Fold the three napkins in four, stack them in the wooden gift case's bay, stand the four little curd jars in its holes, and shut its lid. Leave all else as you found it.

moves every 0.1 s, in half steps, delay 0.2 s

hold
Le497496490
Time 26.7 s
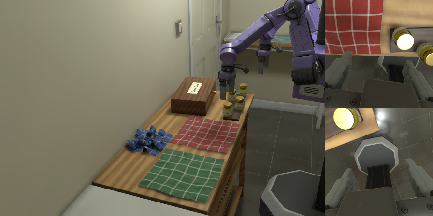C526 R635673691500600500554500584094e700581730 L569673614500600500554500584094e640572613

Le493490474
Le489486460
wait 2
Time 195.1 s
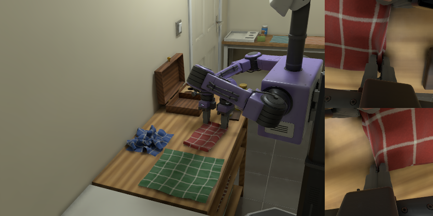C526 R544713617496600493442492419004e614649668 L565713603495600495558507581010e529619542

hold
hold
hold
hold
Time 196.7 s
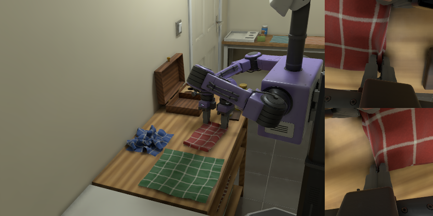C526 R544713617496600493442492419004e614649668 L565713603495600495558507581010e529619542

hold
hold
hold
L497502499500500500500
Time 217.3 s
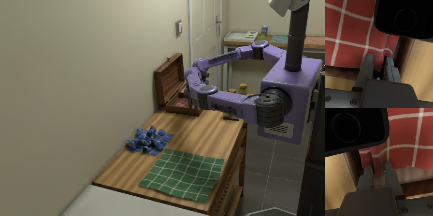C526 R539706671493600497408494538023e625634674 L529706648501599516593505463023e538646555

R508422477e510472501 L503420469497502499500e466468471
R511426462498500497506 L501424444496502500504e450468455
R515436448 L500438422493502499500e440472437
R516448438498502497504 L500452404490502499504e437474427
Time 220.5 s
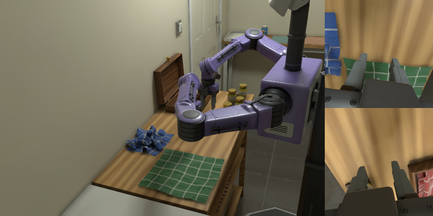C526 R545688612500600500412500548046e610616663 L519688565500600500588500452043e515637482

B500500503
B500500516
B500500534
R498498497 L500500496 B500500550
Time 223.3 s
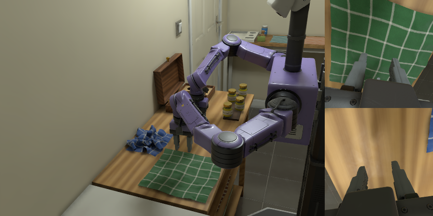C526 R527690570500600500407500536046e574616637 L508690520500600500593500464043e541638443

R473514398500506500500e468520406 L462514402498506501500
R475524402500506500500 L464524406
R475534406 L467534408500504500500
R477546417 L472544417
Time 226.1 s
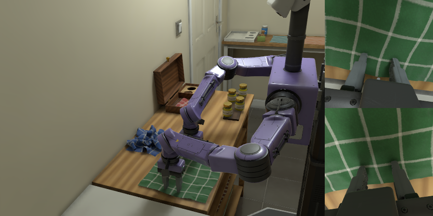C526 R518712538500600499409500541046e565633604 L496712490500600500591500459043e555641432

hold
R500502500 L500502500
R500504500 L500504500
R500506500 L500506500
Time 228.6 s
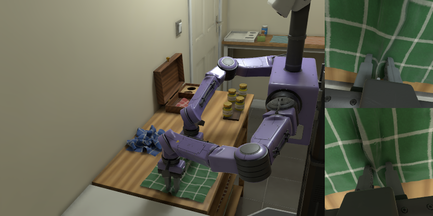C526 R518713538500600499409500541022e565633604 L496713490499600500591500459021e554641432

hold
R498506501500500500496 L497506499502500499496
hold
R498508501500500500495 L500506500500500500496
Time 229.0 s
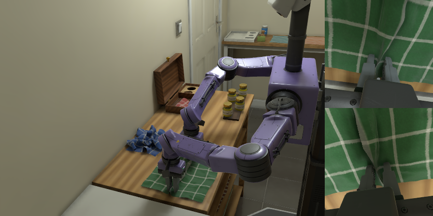C526 R518713538500600499409500541015e565633603 L496713490499600500591500459014e554641432

hold
R498506501500500500497 L500508500500500500497
hold
R498508501500500500497 L497506499500500500497
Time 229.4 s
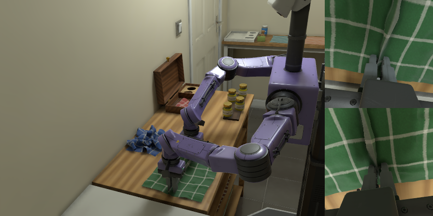C526 R518713538500600499409500541006e565633603 L496713490499600500591500459007e554641432

hold
hold
R498506501
hold
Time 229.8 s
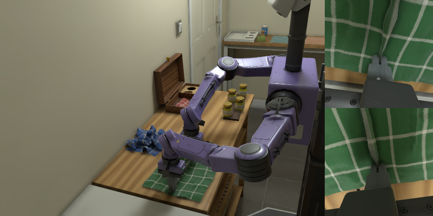C526 R518713538499600499409500541002e565633603 L496713490499600500591501459002e554641432

hold
hold
R498508501
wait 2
R498506501 L500508500
hold
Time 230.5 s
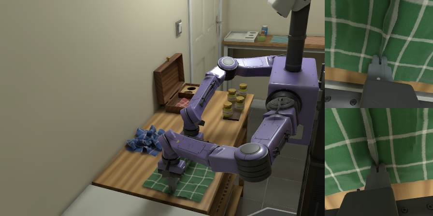C526 R518713538499600499409500541002e565633603 L496713490499600500591501459002e554641432

L500506500
R498508501
hold
hold
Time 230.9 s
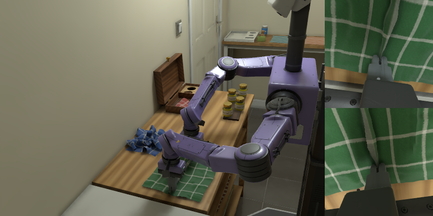C526 R518713538499600499409500541002e565633603 L496713490499600500591501459002e554641432

R498506501
hold
hold
hold
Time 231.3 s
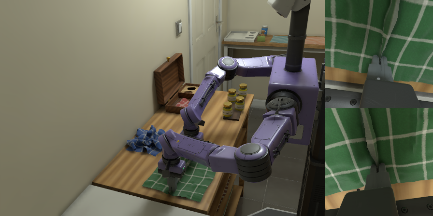C526 R518713538500600499409500541002e565633603 L496713490499600500591501459002e554641432

R498508501
hold
R498506501
hold
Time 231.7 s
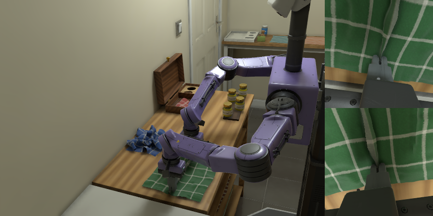C526 R518713538500600499409500541002e565633603 L496713490499600500591501459002e554641432

hold
hold
R498508501
hold
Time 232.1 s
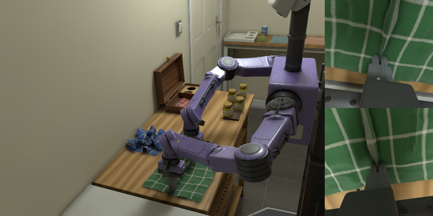C526 R518713538500600499409500541002e565633603 L496713490499600500591501459002e554641432

R498506501
hold
hold
hold
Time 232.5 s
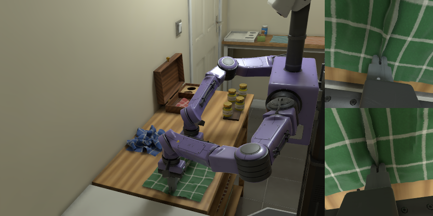C526 R518713538500600499409500541002e565633603 L496713490499600500591501459002e554641432

R498508501
hold
R498506501
hold
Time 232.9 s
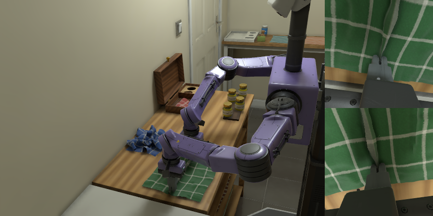C526 R518713538500600499409500541002e565633603 L496713490499600500591501459002e554641432

hold
hold
R498508501
hold
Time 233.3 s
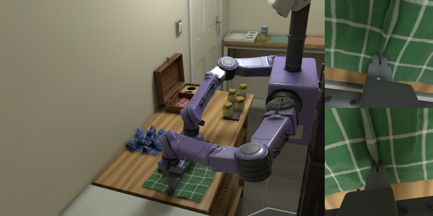C526 R518713538500600499409500541002e565633603 L496713490499600500591501459002e554641432

R498506501
hold
hold
hold
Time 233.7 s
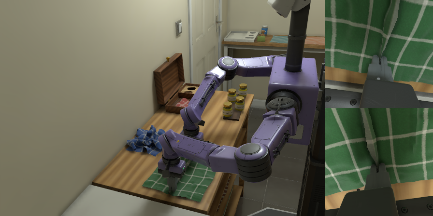C526 R518713538500600499409500541002e565633603 L496713490499600500591501459002e554641432

hold
R498508501
hold
R498506501
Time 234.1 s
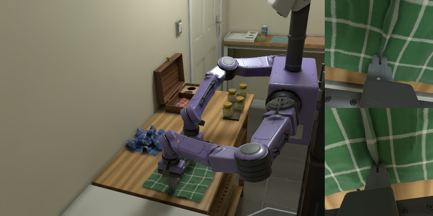C526 R518713538500600499409500541002e565633603 L496713490499600500591501459002e554641432

hold
hold
hold
hold
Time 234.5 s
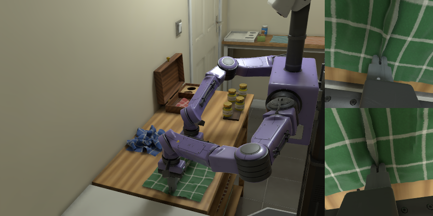C526 R518713538500600499409500541002e565633603 L496713490499600500591501459002e554641432

R498508501
hold
R498506501
hold
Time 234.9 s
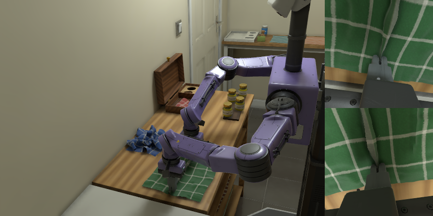C526 R518713538500600499409500541002e565633603 L496713490499600500591501459002e554641432

hold
hold
hold
hold
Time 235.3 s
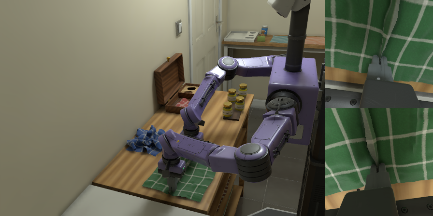C526 R518713538500600499409500541002e565633603 L496713490499600500591501459002e554641432

hold
hold
R498498501 L500500500
R498490501 L500492500
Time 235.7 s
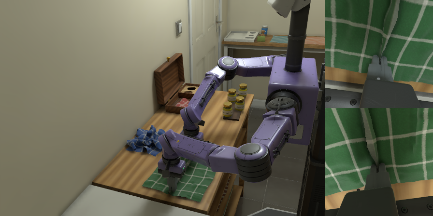C526 R518713538500600499409500541002e565633603 L496713490499600500591501459002e554641432

R497476502 L498478501
R499462503 L498462501502498499500
R500446504 L501446502
R500436504502500499500 L501434502
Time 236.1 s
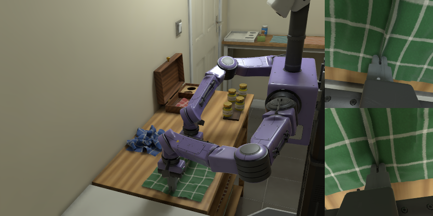C526 R518711538499600499409500541002e566631604 L496711490500600500591500459002e555640432

R499426510e504464511 L501428506499500498500
R499422514 L500422512
R501420522 L501420522499500498500
R501420531 L502420529
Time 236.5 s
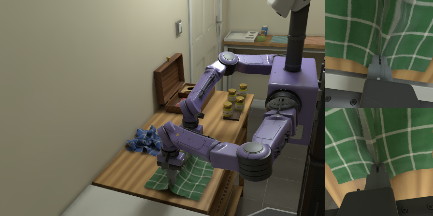C526 R518701539500600500409500541002e566625606 L496701490500600500592500460002e555639431

R505424538 L502422537
R505428545e511462544 L504426544
R505434554 L502434554
R504442562 L503444563
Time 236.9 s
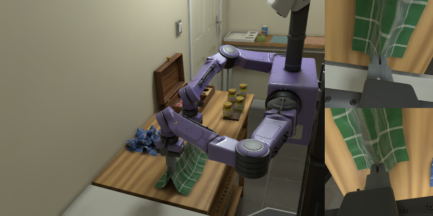C526 R518690543500600500409500541002e567619609 L496690494500600500592500460002e553637433

R503454571 L503456571
R504466578 L503466576e451494543
R504478582 L503476580
R504486585e520492569 L503486583
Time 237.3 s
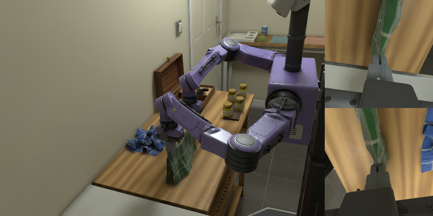C526 R519681552499600500409500541002e570614618 L497681503501600500591499460002e547635437

R505492587e520500569 L504492585
R505498587 L503496588
R505500587 L505500587
R503500588 L505500587
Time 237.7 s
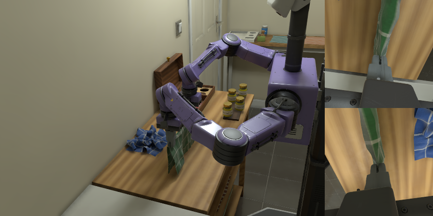C526 R519677567500600500409500541002e574612632 L497677518501600500592499460002e538634447

R503500588502498499500 L504500585
R503500588e530506559 L502500586e460498563
R505500587e530510559 L502500586
R505500587 L503500588
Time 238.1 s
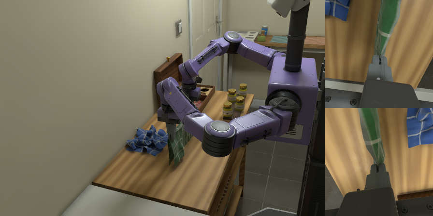C526 R520677580500600500409500541002e578612641 L498677531501600500592499460002e531632457

R505500587 L505500587
R506500588 L505500587
R505500587 L506502586e476496573
R506502586 L506502586e479500573
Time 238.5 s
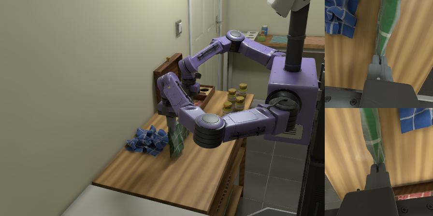C526 R520678594500600500408500540002e584613650 L498677545501600500591499460002e526632468

R507502583 L506502581e482500571
R509502578 L506502577e486498570
R508502569 L506502568e490498560
R507502558 L506502556e492500552
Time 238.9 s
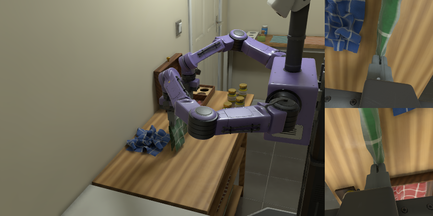C526 R521678607500600500408500540002e590615657 L499678558501600500592499460002e523631480

R505502545 L505502545
R503502535 L502502533
R503502521 L502502520
hold
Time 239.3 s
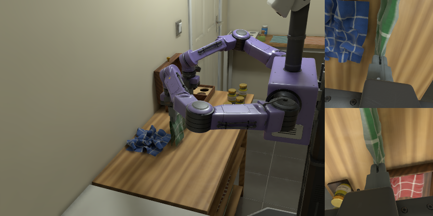C526 R522678615500600500408500540002e593615661 L500678567501600500591499460002e522631486

hold
hold
hold
hold
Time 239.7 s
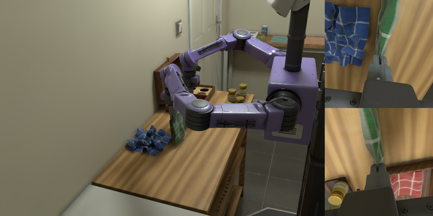C526 R523678618500600500408500540002e594616662 L501678569501600500592499460002e522631489

hold
R506498499500502500500 L505498497
R513498495 L513498495
R522502490501502502500e513504511 L525502491501500502500
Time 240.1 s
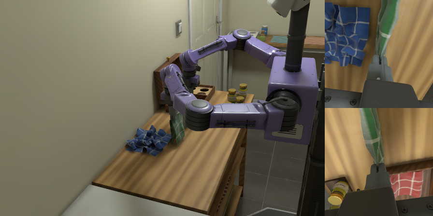C526 R523678618500600500408500540002e594616662 L501678569501600500592499460002e522631488

R532508487502500503500 L532508487502502503500
R537516484503500505500 L537514484504502507500
R540520482501500506500 L540520482502500508500
R542526481502500508500 L542524481502500508500
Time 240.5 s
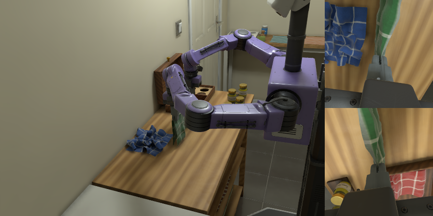C526 R526679617499600501409499541002e596616664 L504679568499600501591501459002e522631485

R542528481502500508500 L544528480502500508500e504520466
R542530481505500509500 L545530482504500507500e504520470
R542530481505500509500 L542532481505500509500e506520465
R542532481505500509500 L540534482505500509500e506516469
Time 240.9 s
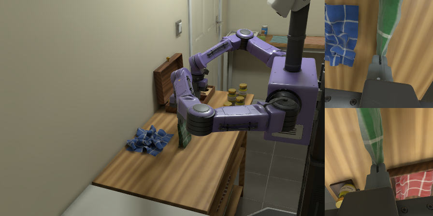C526 R532682614495600502409495541002e599616666 L510682565495600502591505459002e523632481

R540534482502500508500 L539534483503500510500e505518472
R539536483502500508500 L539536483502500508500
R537538484502500508500 L537536484502500508500
R537538484505500509500 L537538484504500507500
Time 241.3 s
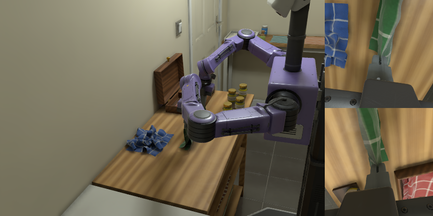C526 R539688611490599505409489541002e602618668 L517688562490599505591511460002e524636475

R537538484505500509500e504516507 L537538484505500509500
R537538484505500509500 L537538484505500509500
R537538484503500510500 L537538484503500510500
R535538485503500510500 L535538485505500509500
